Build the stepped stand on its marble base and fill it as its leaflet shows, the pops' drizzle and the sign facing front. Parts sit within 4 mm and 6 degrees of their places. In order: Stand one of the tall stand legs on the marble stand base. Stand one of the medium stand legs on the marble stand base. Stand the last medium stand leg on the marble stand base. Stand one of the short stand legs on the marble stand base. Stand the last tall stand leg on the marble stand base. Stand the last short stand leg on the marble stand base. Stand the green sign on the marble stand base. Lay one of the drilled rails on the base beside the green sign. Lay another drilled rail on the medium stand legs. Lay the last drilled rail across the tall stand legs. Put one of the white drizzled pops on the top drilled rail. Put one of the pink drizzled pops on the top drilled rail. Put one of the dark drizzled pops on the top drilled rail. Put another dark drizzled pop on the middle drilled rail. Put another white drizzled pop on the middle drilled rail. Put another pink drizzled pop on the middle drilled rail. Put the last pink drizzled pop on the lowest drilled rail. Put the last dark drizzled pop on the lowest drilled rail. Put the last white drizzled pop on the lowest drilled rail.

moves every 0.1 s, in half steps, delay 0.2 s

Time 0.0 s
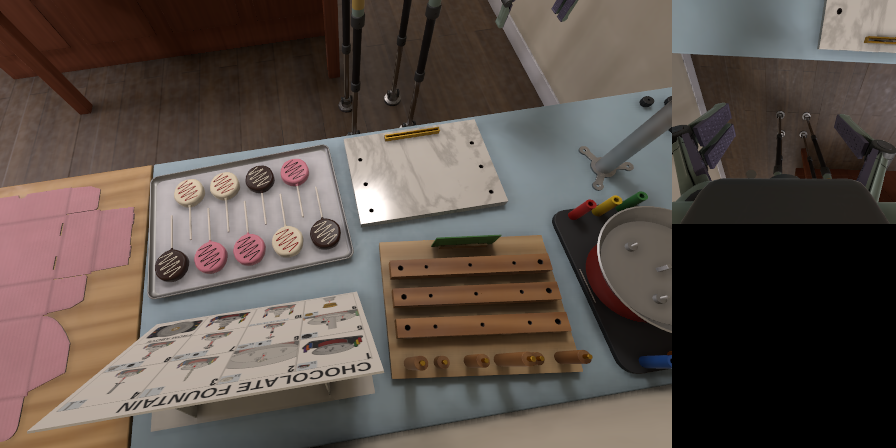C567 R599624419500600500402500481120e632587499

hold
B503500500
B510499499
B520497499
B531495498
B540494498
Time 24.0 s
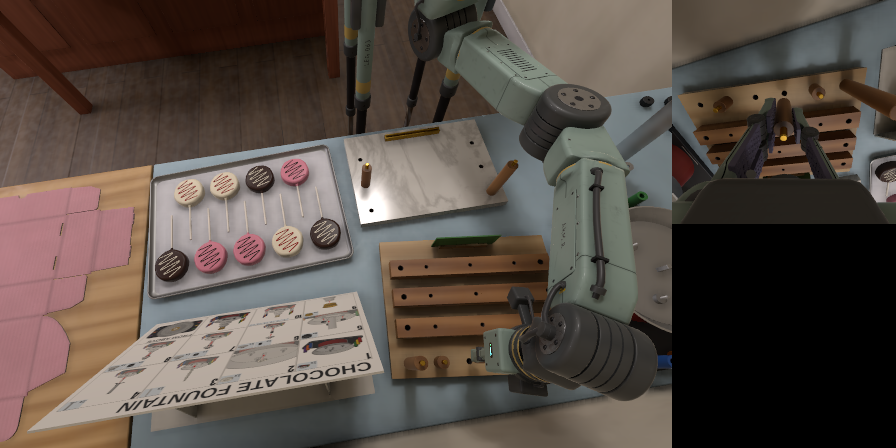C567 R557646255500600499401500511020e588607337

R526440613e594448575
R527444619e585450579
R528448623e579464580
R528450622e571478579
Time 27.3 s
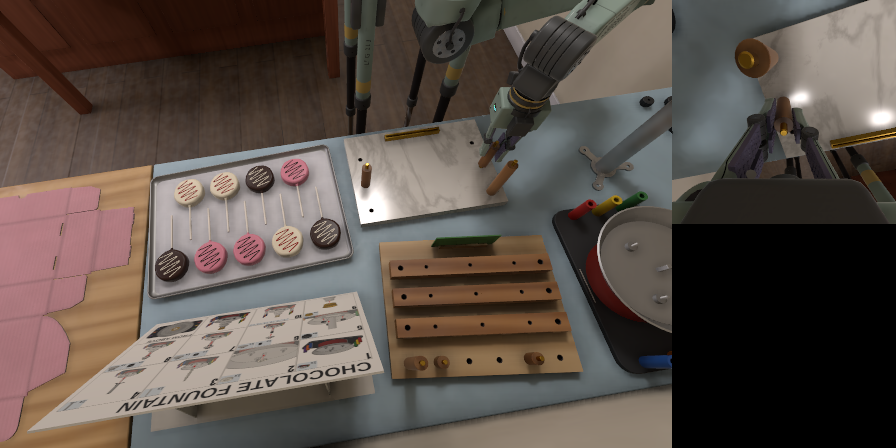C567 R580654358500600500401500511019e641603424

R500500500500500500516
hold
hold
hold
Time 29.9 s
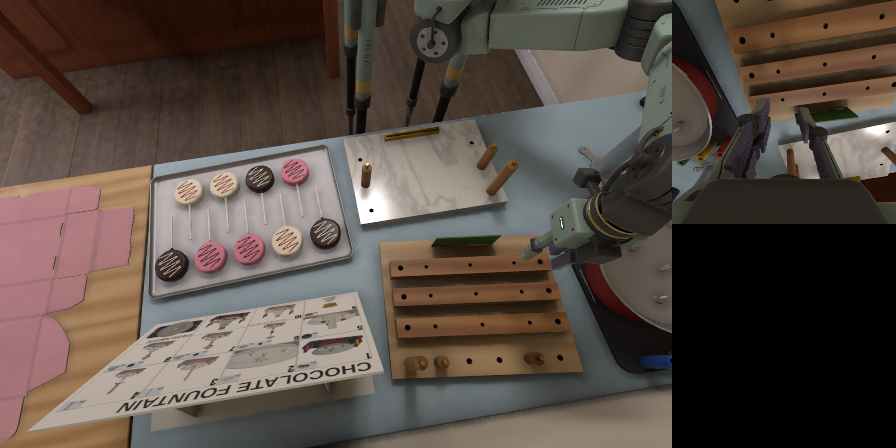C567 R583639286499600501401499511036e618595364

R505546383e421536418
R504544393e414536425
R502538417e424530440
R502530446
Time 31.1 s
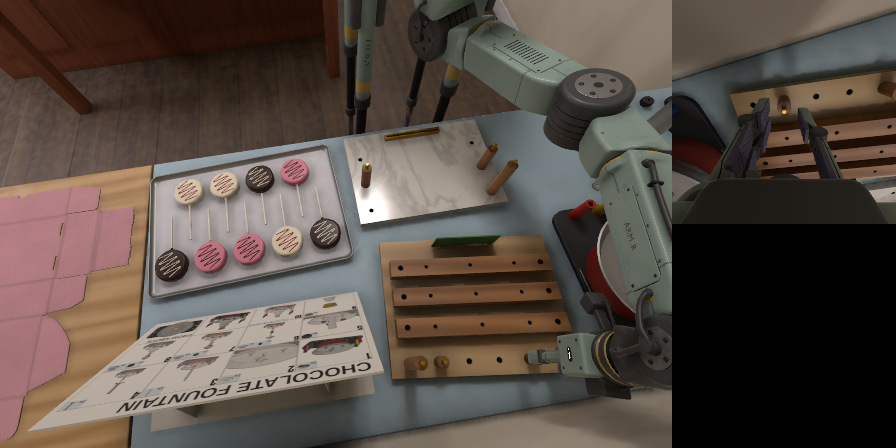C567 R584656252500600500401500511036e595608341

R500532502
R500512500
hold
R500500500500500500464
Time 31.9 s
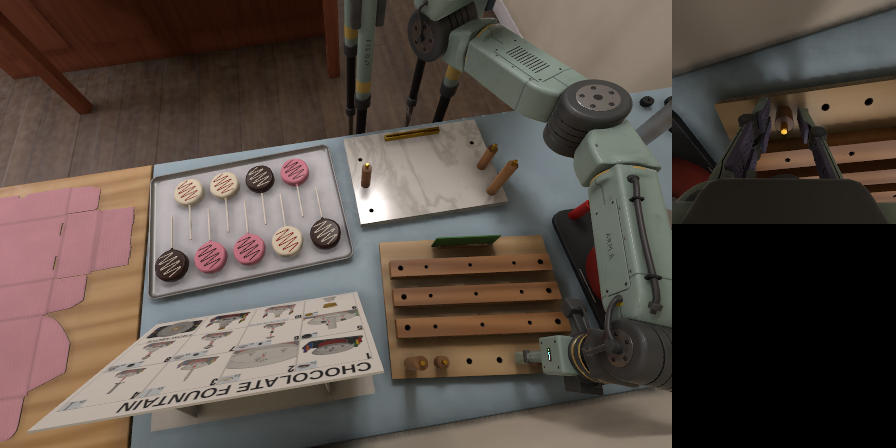C567 R584665252500600500401500511028e597612341

hold
hold
hold
hold
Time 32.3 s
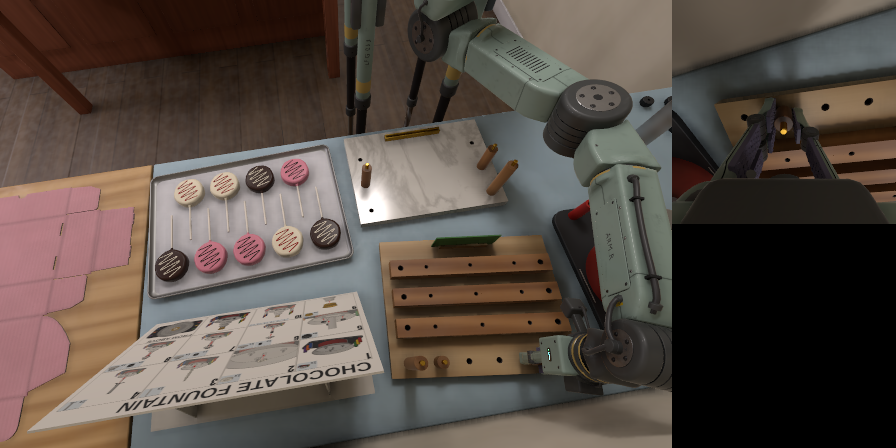C567 R584665252500600500401500511020e597612341

hold
R500488500
R500474500
R500464500
R497460504e493474503
R487458518
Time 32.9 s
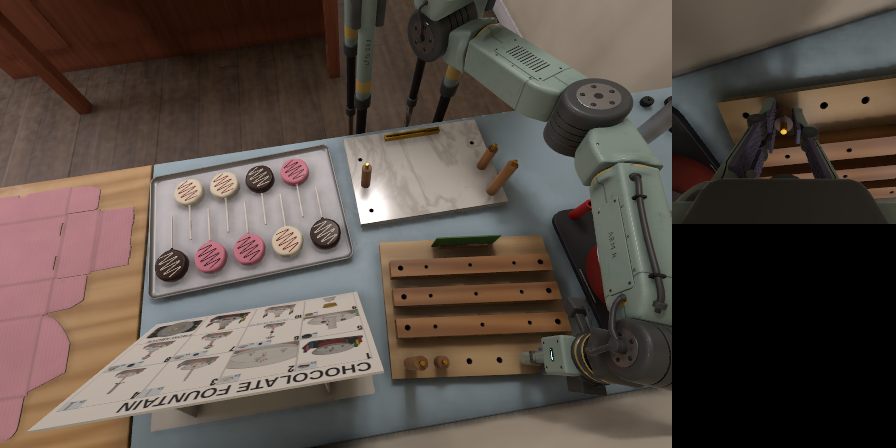C567 R584663252500600500401500511020e596611341

R474456537
R458458565
R442460588e561462555
R432464601e555462555
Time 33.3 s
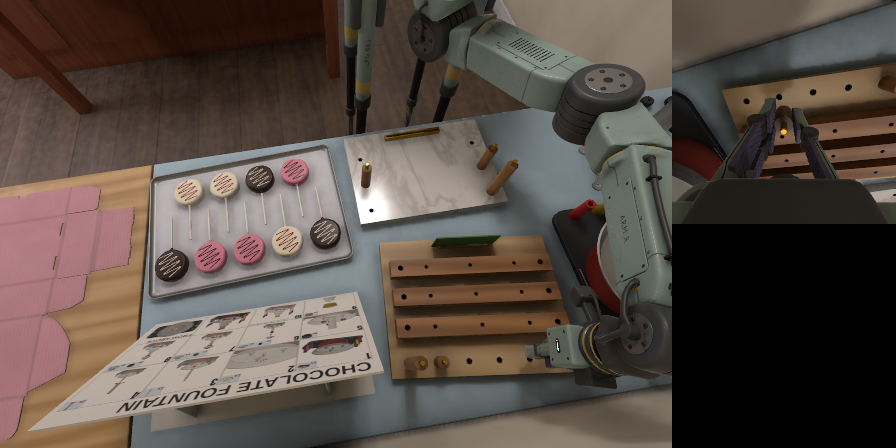C567 R580653257501600499401501511020e602604346

R428466607e543466549
R425470608e536470546
R428474607e526472540
R428476607e519472535
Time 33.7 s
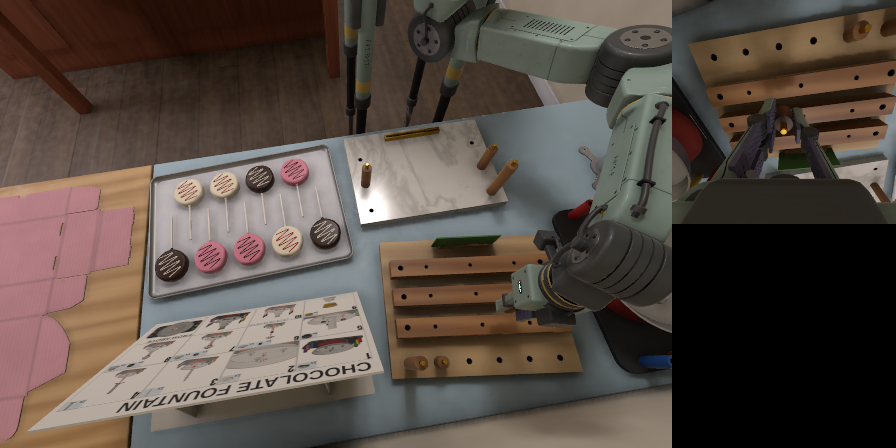C567 R566646278501600499401501511020e612596357

R426476606e514472530
R423476608e512494516
R428478607e507506505
R425482608e501496504
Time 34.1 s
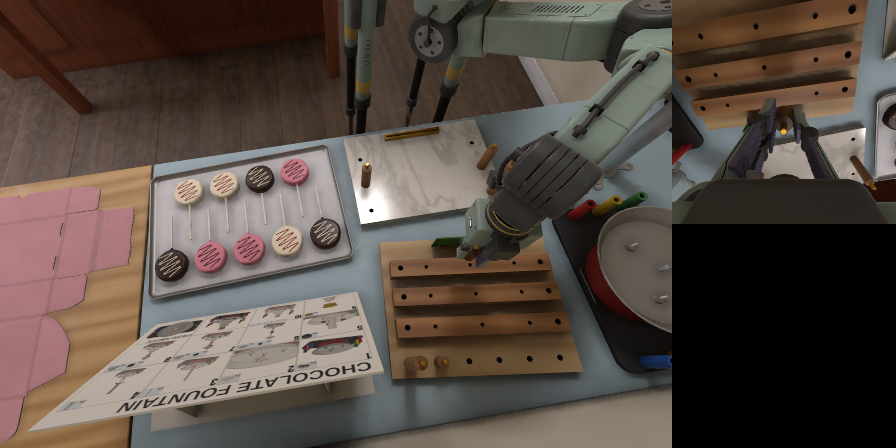C567 R553641298501600499401501511020e615591363

R425482608e493480505
R425486610e488498488
R425492608e481504477
R423500608e474496474
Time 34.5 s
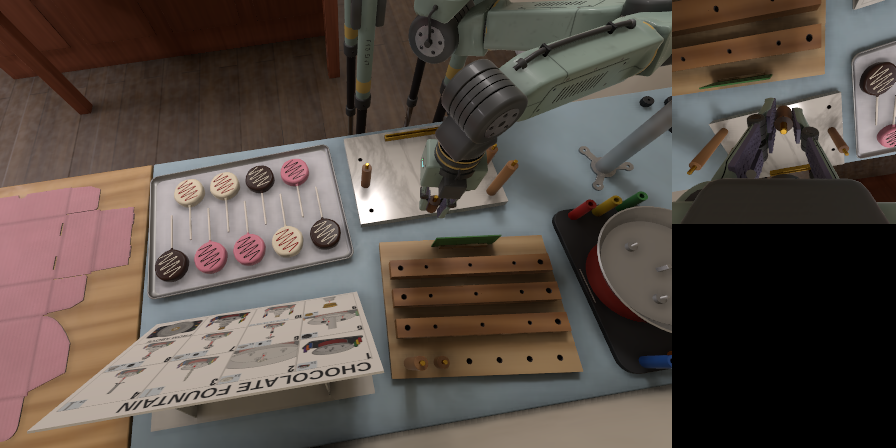C567 R536637323501600499401501511020e615589364

R423508608e463504460
R425520608e455510451
R431536599e446526439
R441560584e448530444
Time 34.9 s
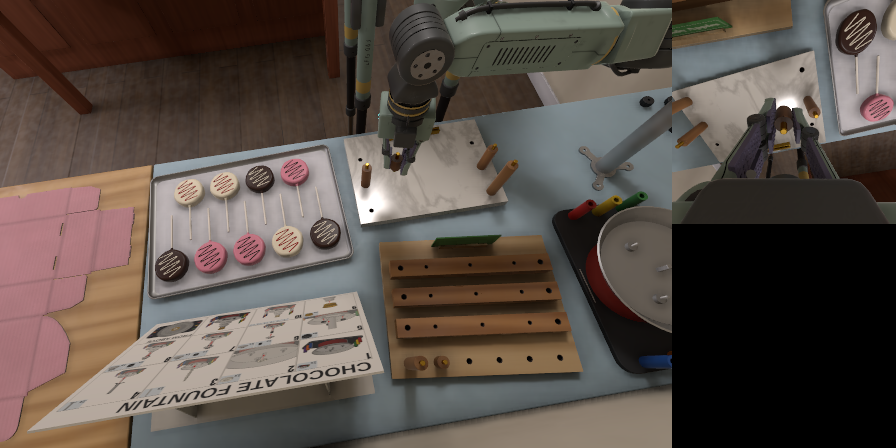C567 R520638346501600499401501511020e607589356

R454576564
R472570536
R487554516
R495534505
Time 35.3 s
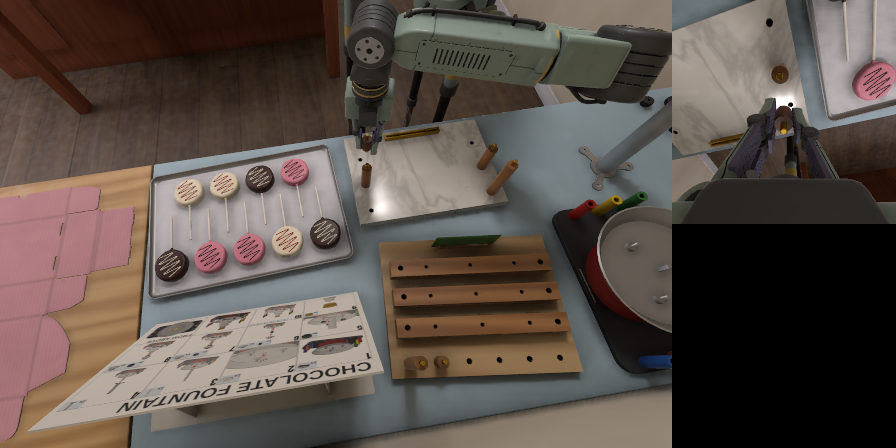C567 R510650362501600499401501511020e598593347

R498518502
R500508500
hold
hold
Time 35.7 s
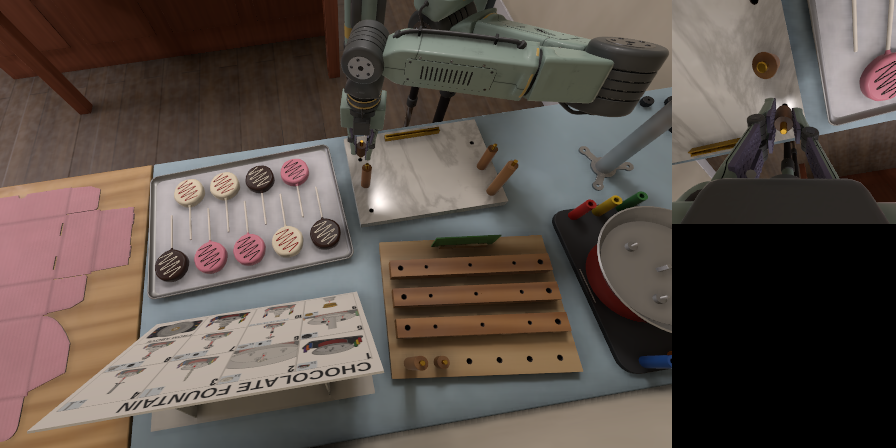C567 R508657363500600500401500511020e597595346

hold
R499510506498500500500
R498520512
R499522510498500500500
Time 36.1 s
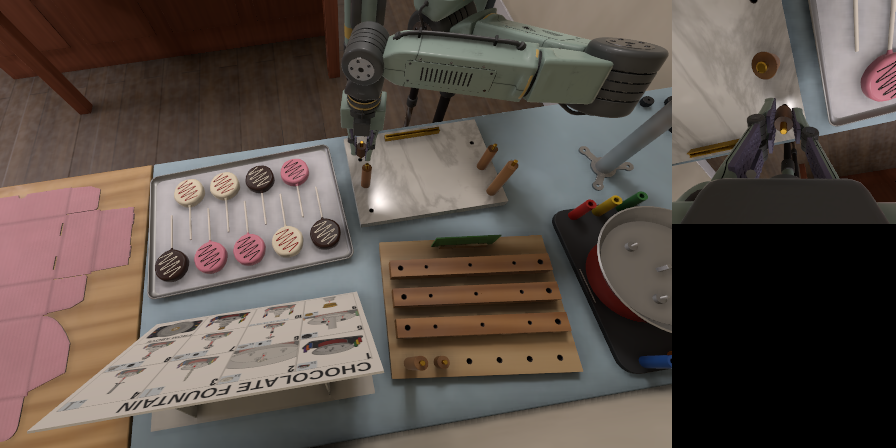C567 R509658363500600500401500511020e597595346

R499520504
R500526500
R498530500
R498522500
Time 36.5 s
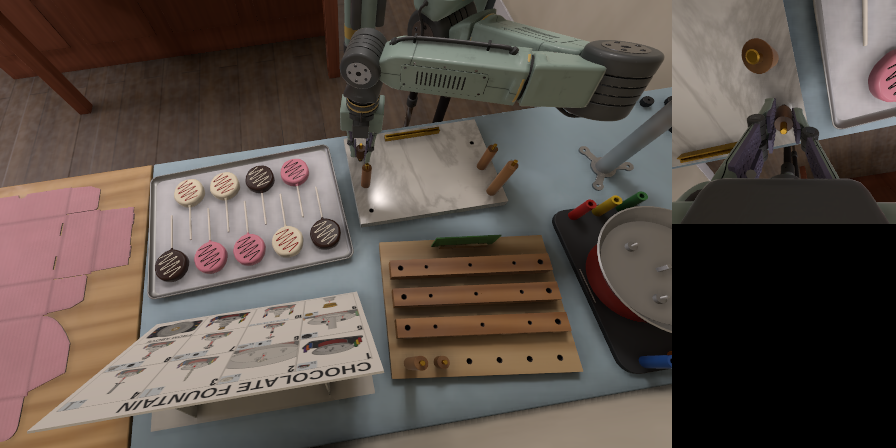C567 R508663364501600499401501511020e596597345

hold
hold
R500502500500500500516
hold
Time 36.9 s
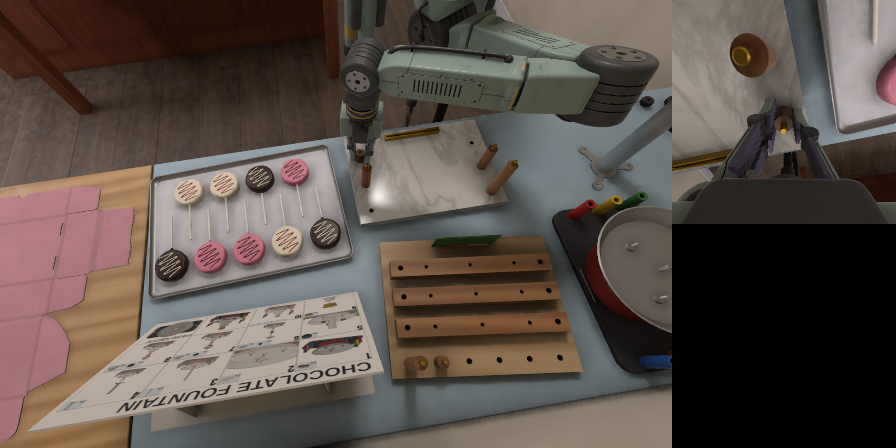C567 R508666365501600499401501511020e596598344

hold
hold
hold
hold
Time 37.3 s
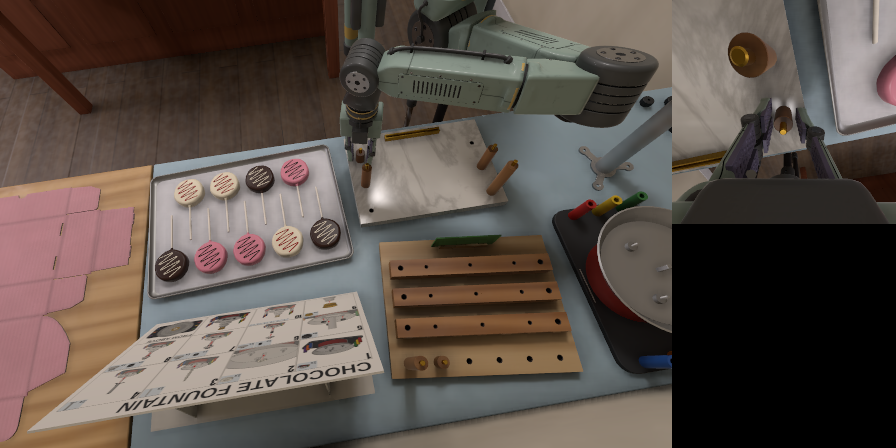C567 R508666365501600499401501511036e596598344

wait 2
R500478498
R501454496500502500500
R505428491500510500500e514478516
R511412479500516500500e519480519
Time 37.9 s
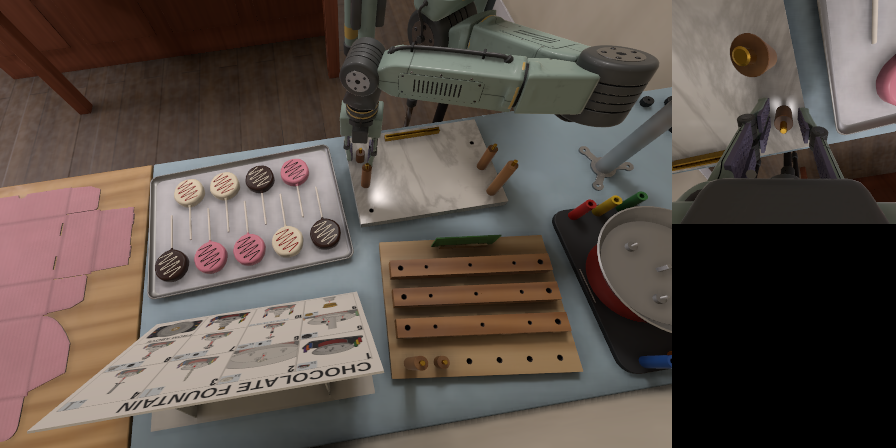C567 R508663364500600499401501511036e596596345

R523406455500522500500e529494521
R534414432502524500500
R545430416502524498500
R550446406500522498500e532516517
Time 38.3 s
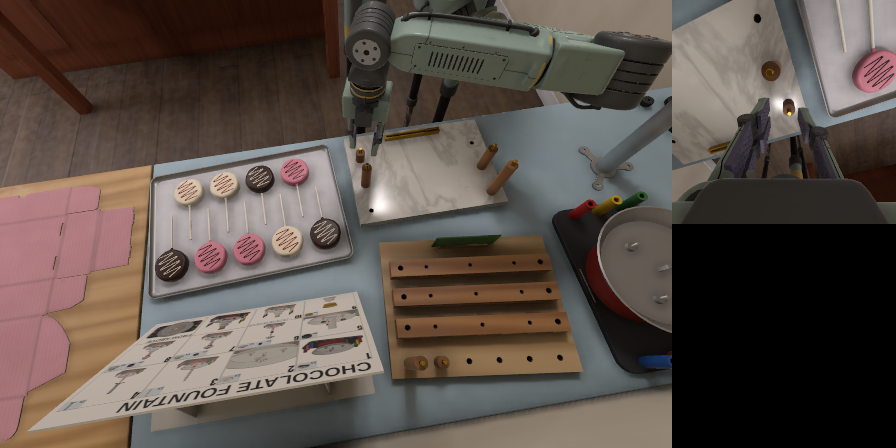C567 R512645358500600498403500524036e602595349

R554458397500522498500e532492529
R554466395500520500500e525492524
R553468399500520500500e516498515
R545474412498518500500e510484518
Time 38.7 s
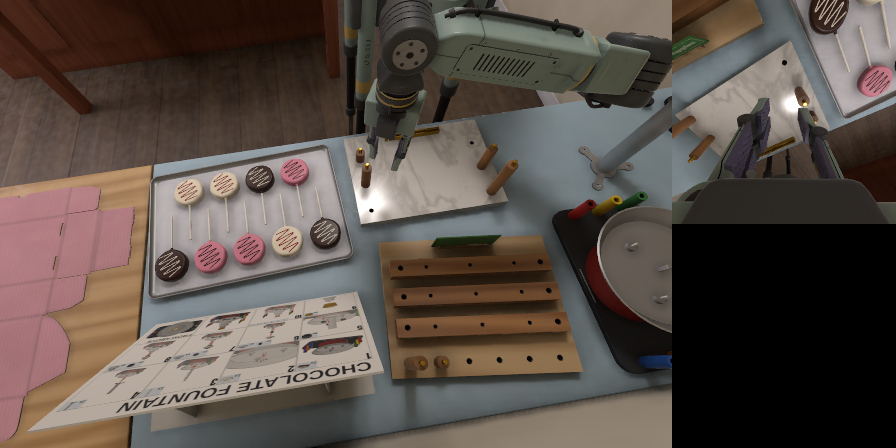C567 R521634341500600500407500537036e607597353

R537480431498512498500e504478515
R525486453498508498500e499486506
R512494473
R505500491
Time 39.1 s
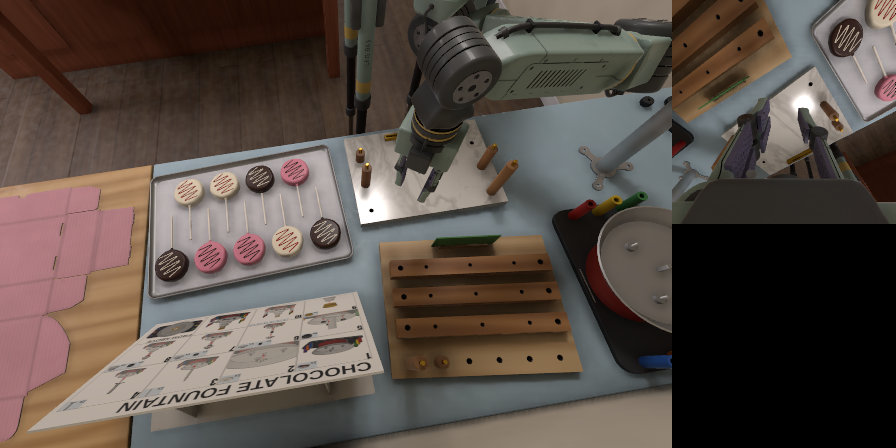C567 R530628322499600500412499548036e610594356

hold
hold
hold
B499498501
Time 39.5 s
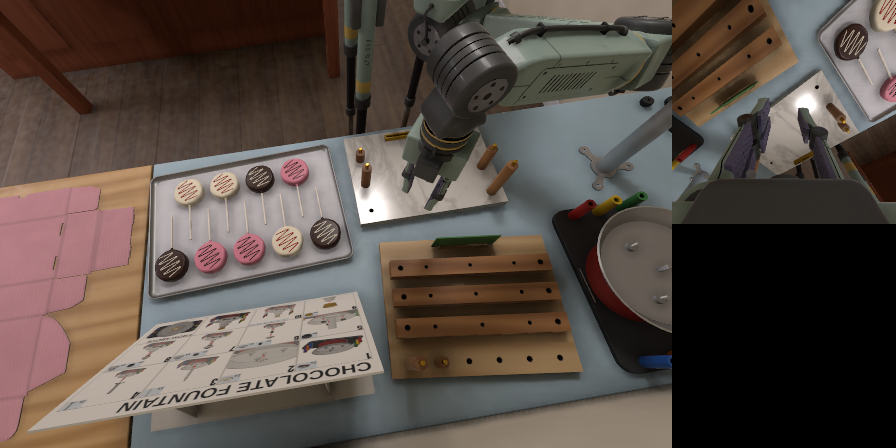C567 R532628319500600500413500550036e610594356

B498494504
B497489507
B496484510
B495479513
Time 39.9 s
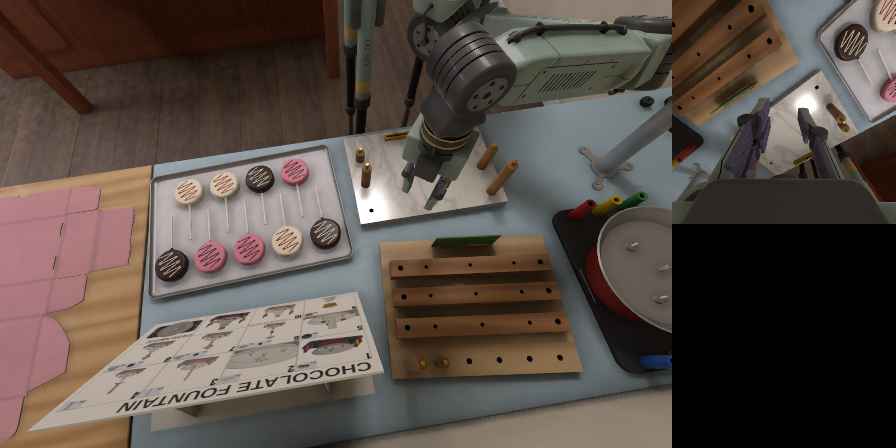C567 R532628319500600500413500549036e609594357

B494475516
B494471518
B493468520
B492465522
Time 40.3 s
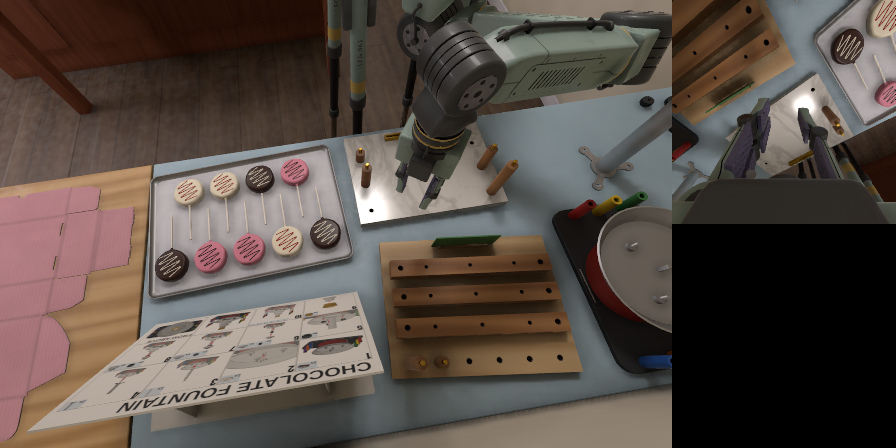C567 R529628319500600500411500546036e604594361

B491462524
B491460525
B491457527
B491456528
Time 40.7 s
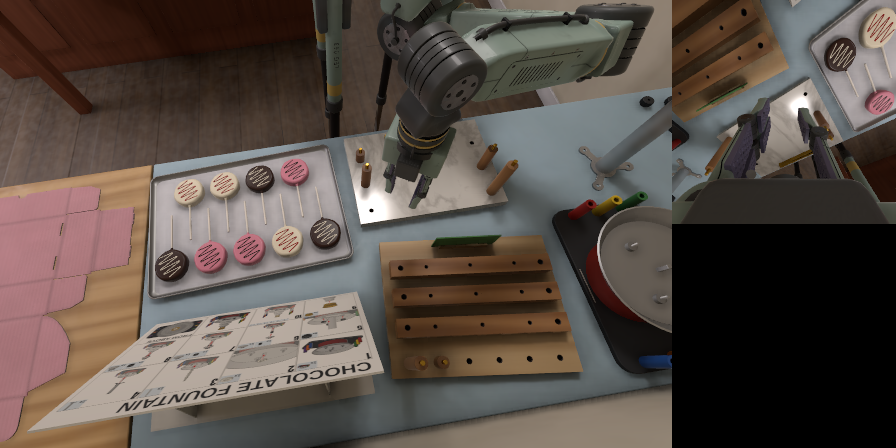C567 R523628320500600500408500540036e595594366

B491456528
B490455528
B490455528
B490456528
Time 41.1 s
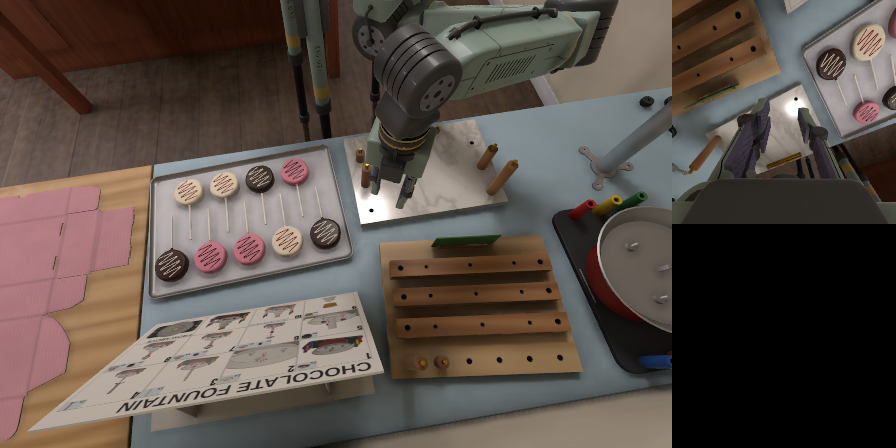C567 R517628319500600500405500532036e585594371

B491456528
B491458527
B491460525
B491463523
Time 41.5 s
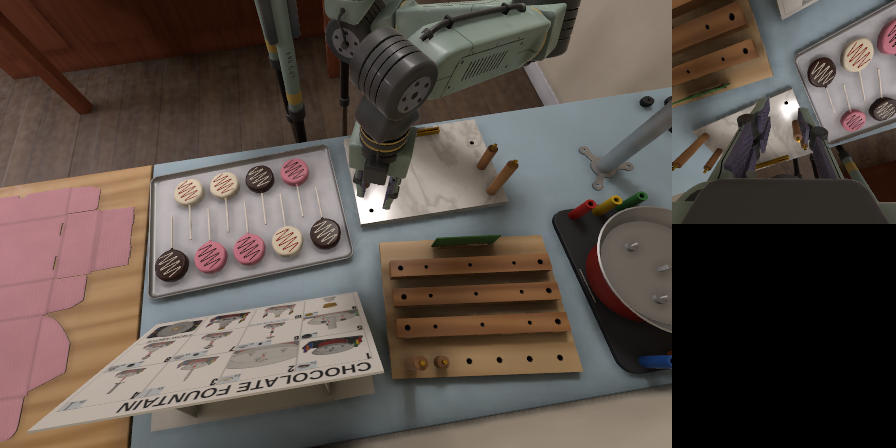C567 R511628318500600500403500524036e574594376

B492465522
B493469520
B494473517
B495477515
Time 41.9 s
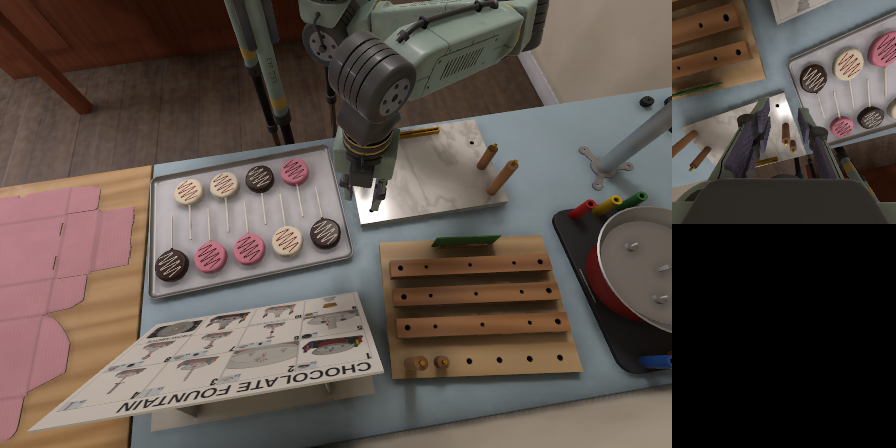C567 R506628317500600500402500517036e565594379

B496481512
B497485510
B497490506
B498494504
